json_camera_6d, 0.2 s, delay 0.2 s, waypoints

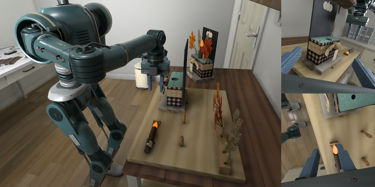R 64 -22 772, 4 87 49, 96 9 -26, 38. L 99 -192 1072, 33 45 -83, -94 23 -25, 110. Base. Camera 545, -7 -86 -50
{"right": {"position": [0.064, -0.022, 0.772], "rotation": [0.269, -0.478, 0.836, 0.962, 0.094, -0.256], "gripper": 0.038}, "left": {"position": [0.099, -0.192, 1.072], "rotation": [-0.076, -0.863, -0.500, -0.939, 0.230, -0.255], "gripper": 0.110}, "base": [0.000, 0.000, 0.000]}

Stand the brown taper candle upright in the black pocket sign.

{"right": {"position": [0.048, 0.062, 0.728], "rotation": [0.277, -0.328, 0.903, 0.961, 0.089, -0.262], "gripper": 0.038}, "left": {"position": [0.100, -0.192, 1.072], "rotation": [-0.084, -0.859, -0.505, -0.942, 0.234, -0.241], "gripper": 0.110}, "base": [0.000, 0.000, -0.001]}
